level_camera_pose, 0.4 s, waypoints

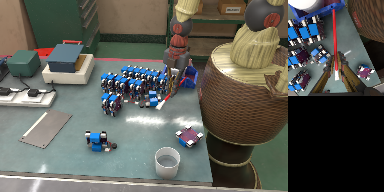R 115 632 801, -6 99 -9, 84 0 -55, 10. Camera 722, 0 64 77, 100 0 0
R529658450494599491584500445010

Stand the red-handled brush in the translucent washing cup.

R528644448493599493586502449000
